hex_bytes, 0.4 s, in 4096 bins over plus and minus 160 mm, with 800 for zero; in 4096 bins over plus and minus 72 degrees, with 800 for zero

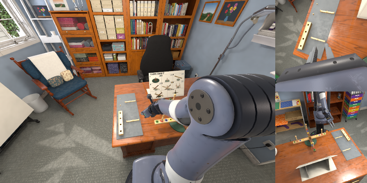R 48 566 401, -37 83 42, 75 0 66, 28. Base. Camera 1544, 0 67 74, 100 0 0

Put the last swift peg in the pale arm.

done
